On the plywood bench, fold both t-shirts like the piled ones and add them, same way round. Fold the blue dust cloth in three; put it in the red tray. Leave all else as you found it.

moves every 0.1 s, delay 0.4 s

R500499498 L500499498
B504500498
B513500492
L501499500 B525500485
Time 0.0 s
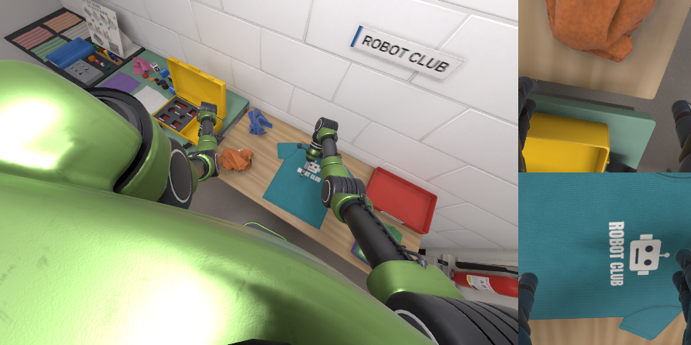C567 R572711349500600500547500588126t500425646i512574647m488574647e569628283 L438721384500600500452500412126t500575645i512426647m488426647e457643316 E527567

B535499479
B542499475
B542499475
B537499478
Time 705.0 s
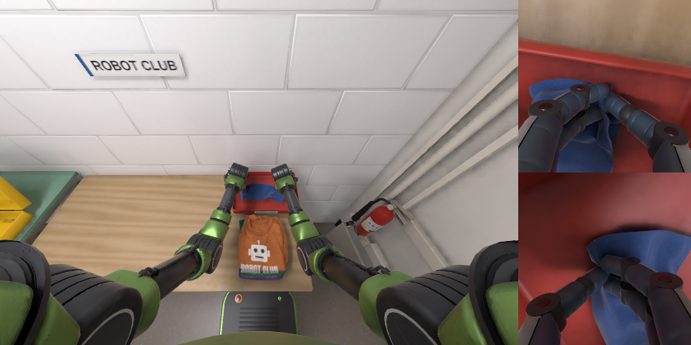C552 R537708382500600500475500403000t500495646i512505647m488505647e551651280 L484707384500600500495500600000t500509646i512495647m488493646e461650283 E500552

R504483495500497500500 L502484493
R504484495501497500500 L502484493
R504484494501497500500 L502485492501500500500
R504485493501497500500 L501485491
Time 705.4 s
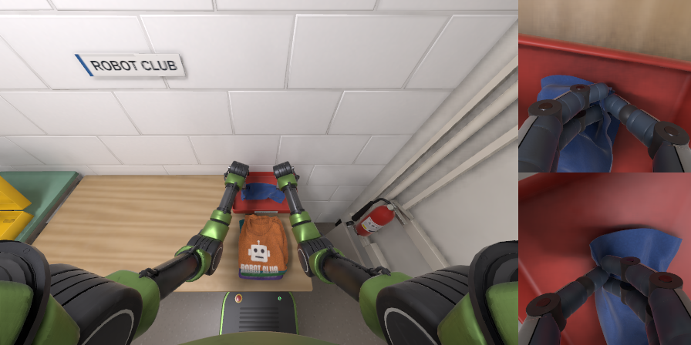C552 R538703381500600500478500402000t500495646i512505647m488505647e552651279 L485703383499600500495500600000t500509646i512495647m488494646e461651282 E500552

R504485492501497500500 L501485491
R504486492501497500500 L501485490501499500500
R503486492501497500500 L501486490501499500500
R503486492502497500500 L501486490502499500500
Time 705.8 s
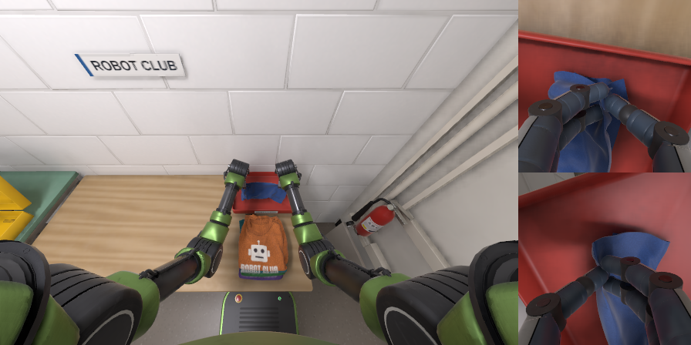C552 R539698380500600501481501402000t500495646i512505647m488505647e553652278 L485698381499600500495500600000t500509646i512495647m488494646e461651281 E500552

R503488492 L500488492
R503491494501498500500 L500491493
R502495496
L500497497
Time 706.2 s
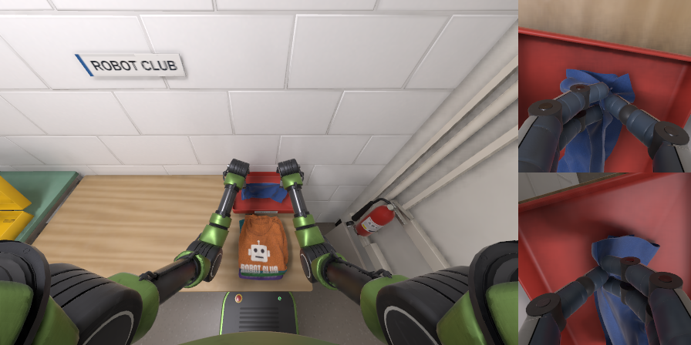C552 R540693378500600502485502401000t500495646i512505647m488505647e554653275 L485693378499600502494498600000t500509646i512495647m488494646e461653277 E500552

hold
hold
hold
R501494498501500500500 L500495498501500500500
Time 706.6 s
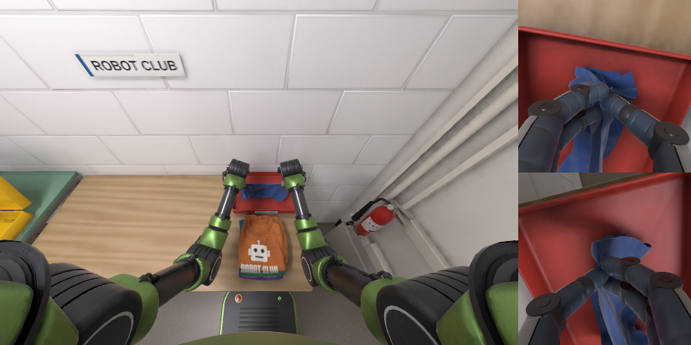C552 R541690376500600504487504401000t500495646i512505647m488505647e554654273 L485691376499600503494497600000t500509646i512495647m488494646e461653276 E500552

R501489498 L500489498502499500500
R503482497502499500500 L500483497
R504477497502499500500 L500477496503500500500
R504474497502499500500 L500474496503500500500
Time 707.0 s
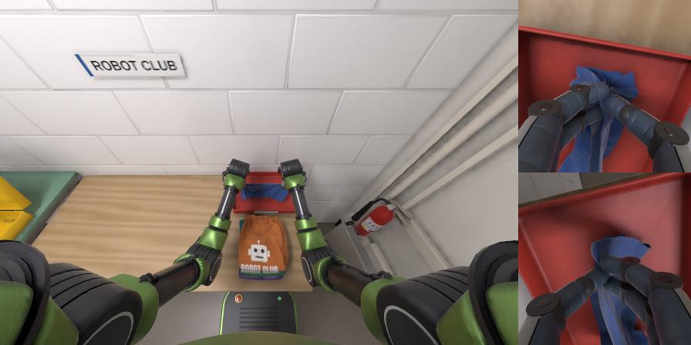C552 R541690376500600503487503401000t500495646i512505647m488505647e554654273 L486690376499600503494497600000t500509646i512495647m488494646e461653276 E500552

R504473498503499500500 L500473496503500500500
R504473498 L500473497503500499500
R505473499503499500500 L500473498503500499500
R505473499 L500472499503500500500
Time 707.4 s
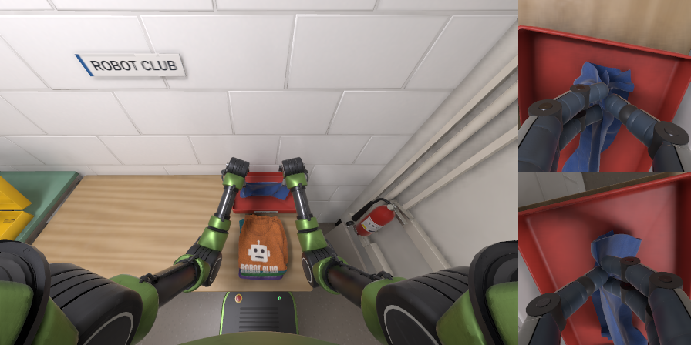C552 R542685375500600506488505401000t500495646i512505647m488505647e554654273 L485685375499600505494495600000t500509646i512495647m488494646e461653276 E500552

R504472499503500500500 L499472499
R504472499 L500472499502499500500
R504472500503500500500 L499473499502499500500
R505472500 L499473499503499500500
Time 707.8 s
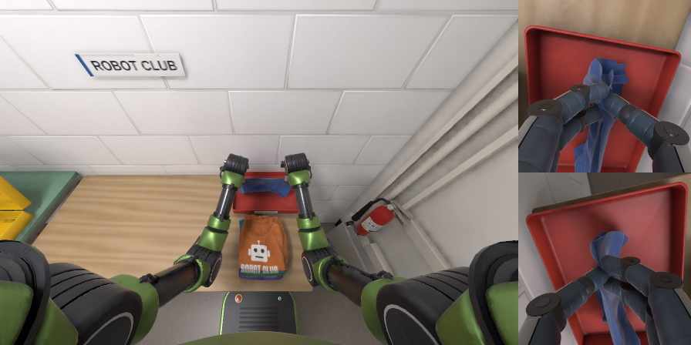C552 R543675375500600509489509401000t500495646i512505647m488505647e555654274 L486675375500600509493491599000t500509646i512495647m488494646e461653276 E500552

R505474500503500500500 L499474500503499500500
R504477500 L499477500
R504483500 L498483500
R503489500 L498489500501499501500
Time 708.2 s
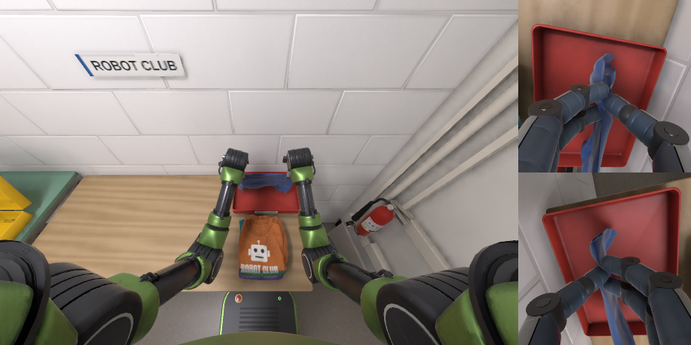C552 R544666375499599512489512401000t500495646i512505647m488505647e555653276 L486666375500599512493488599000t500509646i512495647m488494646e462652278 E500552

hold
hold
hold
Li500510495
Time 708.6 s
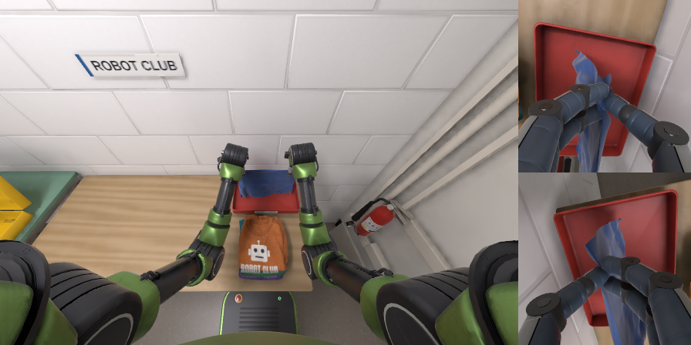C552 R545660376499599514489513402000t500495646i512505647m488505647e555652277 L486660375501599514492486599000t500509646i512495647m488494646e463652280 E500552

hold
hold
hold
hold
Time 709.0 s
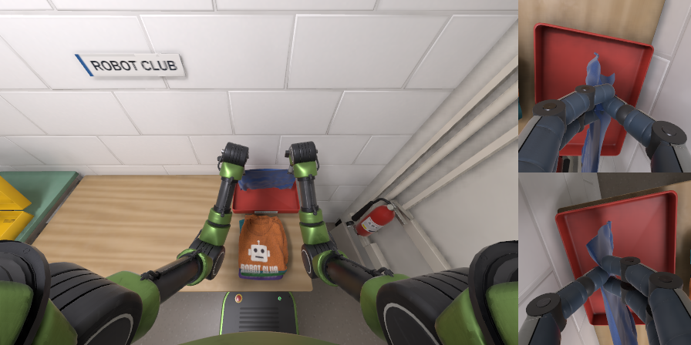C552 R545659376499599514489513402000t500495646i512505647m488505647e555652278 L486659375500599515492485599000t500506645i512500645m488492646e463651280 E500552

hold
hold
hold
hold
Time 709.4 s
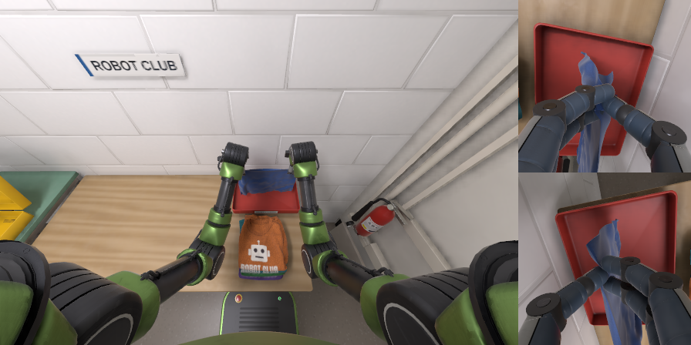C552 R545659376499599514489513402000t500495646i512505647m488505647e555652278 L486659375500599515492485599000t500506645i512500645m488492646e463651280 E500552

hold
hold
hold
hold
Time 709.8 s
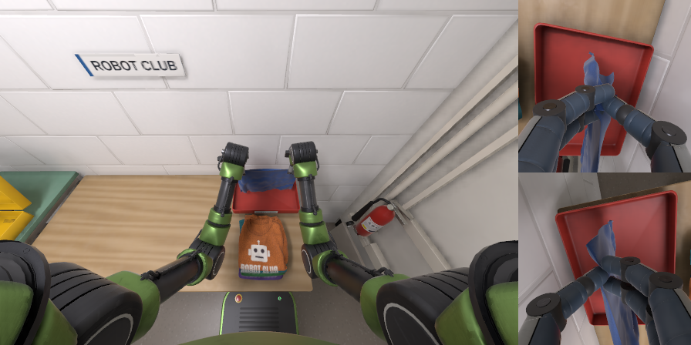C552 R545659376499599514489513402000t500495646i512505647m488505647e555652278 L486659375500599515492485599000t500506645i512500645m488492646e463651280 E500552

hold
hold
hold
hold
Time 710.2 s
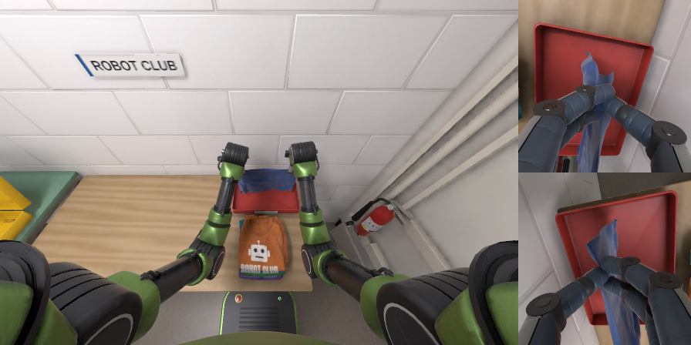C552 R545659376499599514489513402000t500495646i512505647m488505647e555652278 L486659375500599515492485599000t500506645i512500645m488492646e463651280 E500552

hold
hold
hold
hold
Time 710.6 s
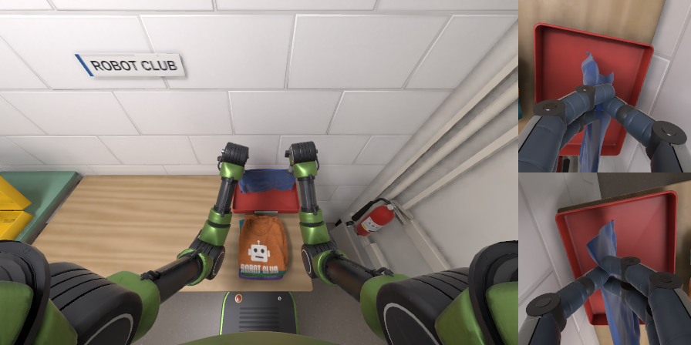C552 R545659376499599514489513402000t500495646i512505647m488505647e555652278 L486659375500599515492485599000t500506645i512500645m488492646e463651280 E500552

hold
hold
hold
hold
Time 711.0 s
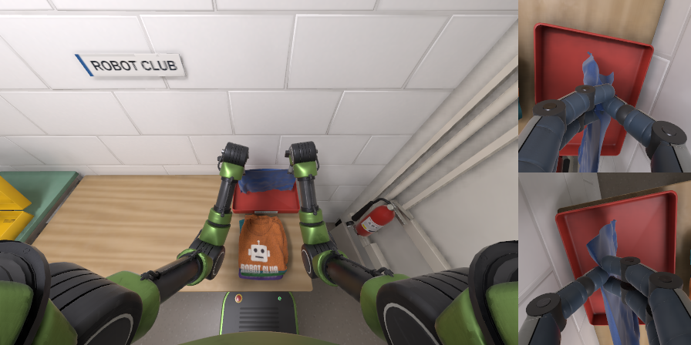C552 R545659376499599514489513402000t500495646i512505647m488505647e555652278 L486659375500599515492485599000t500506645i512500645m488492646e463651280 E500552

hold
hold
hold
hold
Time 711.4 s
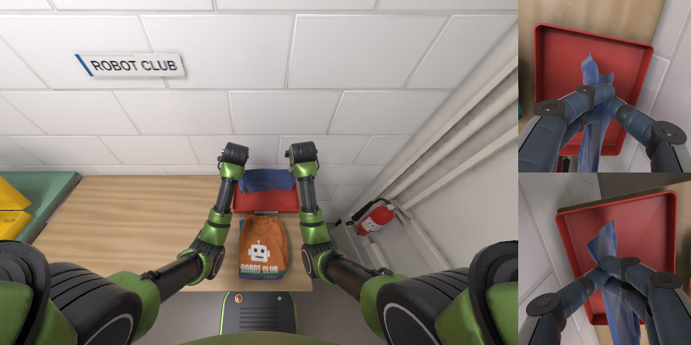C552 R545659376499599514489513402000t500495646i512505647m488505647e555652278 L486659375500599515492485599000t500506645i512500645m488492646e463651280 E500552

hold
hold
hold
hold
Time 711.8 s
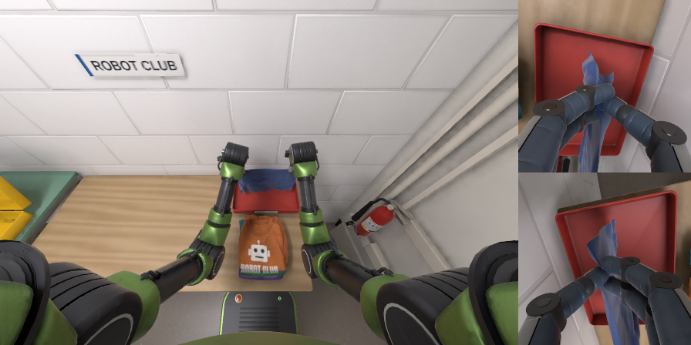C552 R545659376499599514489513402000t500495646i512505647m488505647e555652278 L486659375500599515492485599000t500506645i512500645m488492646e463651280 E500552

hold
hold
R501500503501500499500 L498500503
R501500508 L498500508501500500500
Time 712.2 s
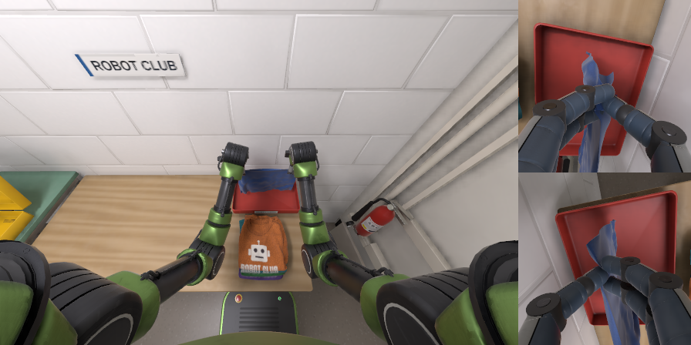C552 R545659376499599514489513402000t500495646i512505647m488505647e555652278 L486659375500599515492485599000t500506645i512500645m488492646e463651280 E500552

R500500514502500499500 L498500514
R500500518503501500500 L498500518502500500500
R500500521503501500500 L499501521502500500500
R500500522504501500500 L499501522503500500500
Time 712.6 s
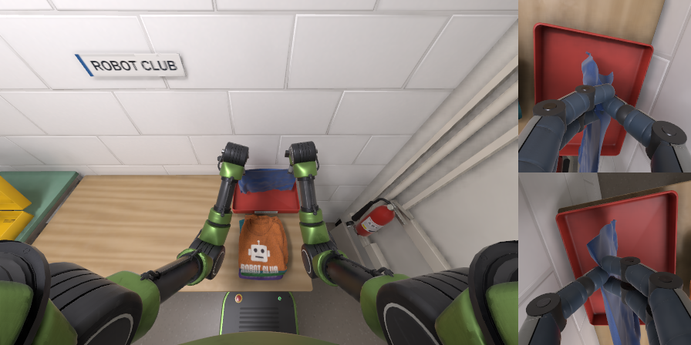C552 R545659377500599514489514402000t500495646i512505647m488505647e555652279 L486659377500599515492485599000t500506645i512500645m488492646e463651281 E500552

R500500522 L499501522503500500500
R500501522504500499500 L498501521504500500500
R500501522504500499500 L498502521
R500503521504500500500 L498503521504499500500
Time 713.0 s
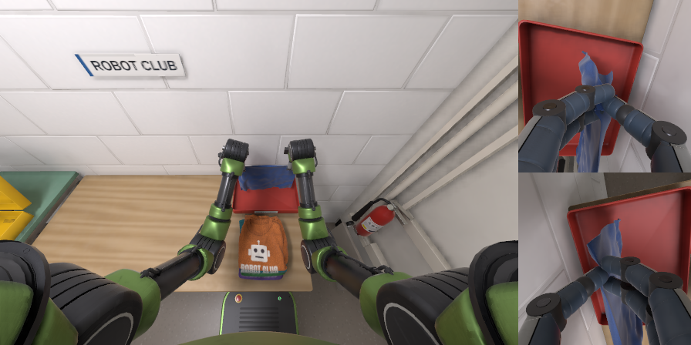C552 R545659382500599517489516402000t500495646i512505647m488505647e554651281 L486660382500599516492484598000t500506645i512500645m488492646e464650283 E500552

R500505521504500500500 L498506521504499500500
R501509519504500500500 L498509519
R501513514 L498513515503500500500
R501516508 L498516508
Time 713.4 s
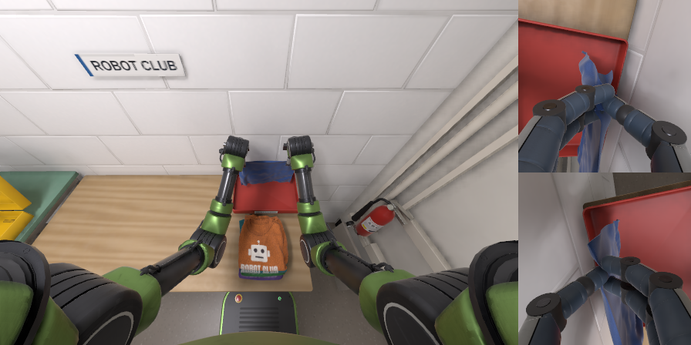C552 R545660390500598520489520403000t500495646i512505647m488505647e554649285 L486660389500598520492480598000t500506645i512500645m488492646e464648287 E500552

R501517499 L498518499
R501518491 L499518491
R501516485501500500500 L499516485501500500500
R501514481 L499514481
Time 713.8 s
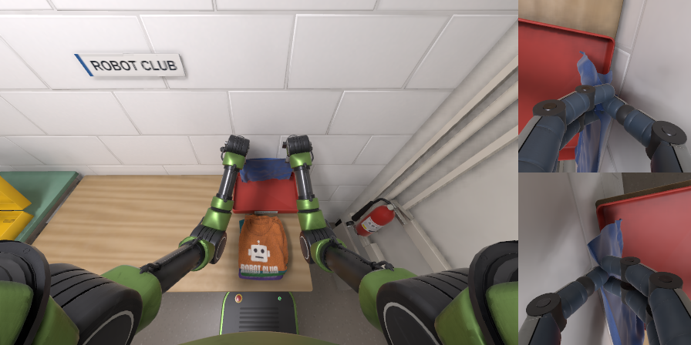C552 R545663396500597523489523403000t500495646i512505647m488505647e554648287 L486663396500597523492477597000t500506645i512500645m488492646e464646289 E500552

R501511479502500500500 L499512479502500500500
R501509478 L499510478
R501509477502501500500 L499508477502500501500
R501508477502501500500 L499508476
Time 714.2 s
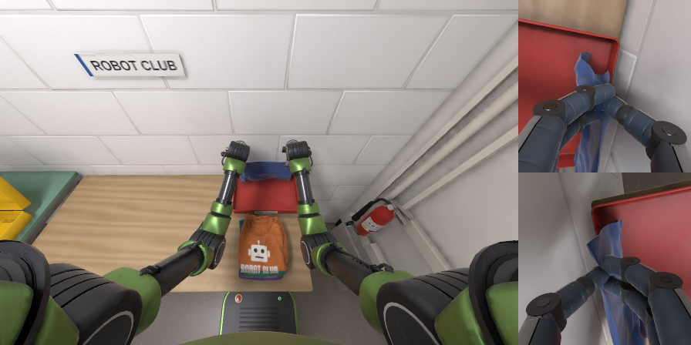C552 R545669393500597524489524404000t500495646i512505647m488505647e554649284 L486669393500597524492476597000t500506645i512500645m488492646e464648286 E500552

R501508477502500500500 L500508476502500500500
R501508477 L500508477
R501509478501500499500 L499509478
R501510478 L499511478
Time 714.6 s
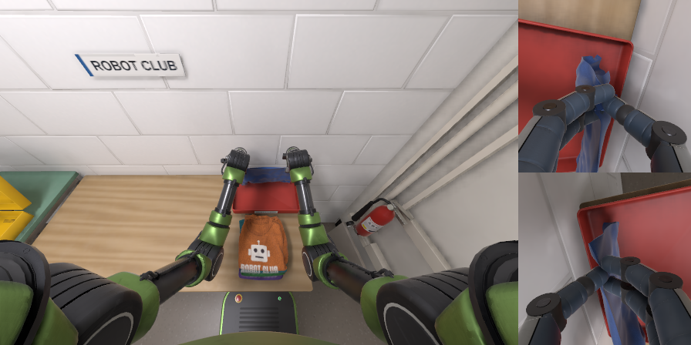C552 R545672386500596526489526404000t500495646i512505647m488505647e555654274 L486672386500597526492474596000t500506645i512500645m488492646e462653277 E500552

R501512479 L499512479
R501512479500500500500 L500513479
R501513479 L500512479
R501513480 L499513479
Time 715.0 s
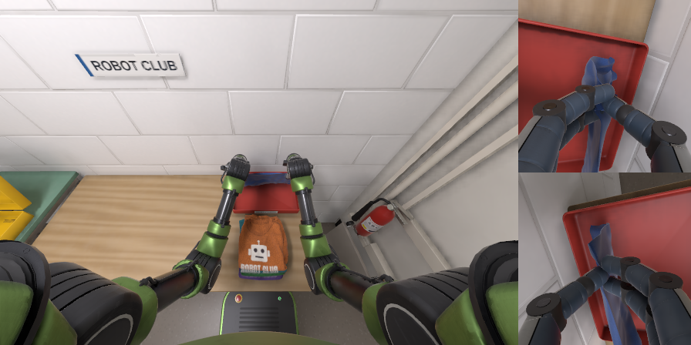C552 R545674380500596528489528405000t500495646i512505647m488505647e556656268 L487674380500596527492473596000t500506645i512500645m488492646e460655272 E500552

R501514480 L499514479
R501514481 L499514480
R501514481 L499515481
R501515482 L499515482
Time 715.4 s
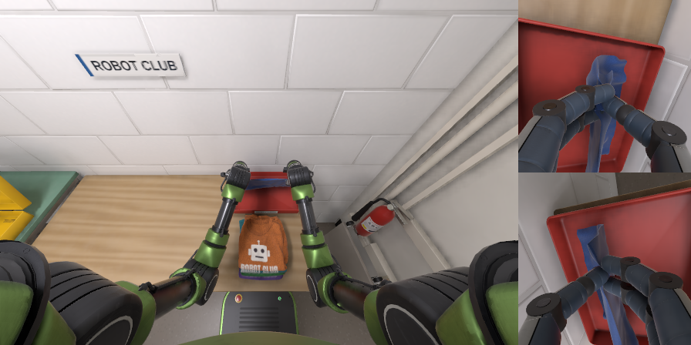C552 R545679373500596528489528405000t500495646i512505647m488505647e557658259 L487679372500596527492473596000t500506645i512500645m488492646e458657264 E500552

R501513484 L499513484
R501510487 L499510487
L499506492
R501503496
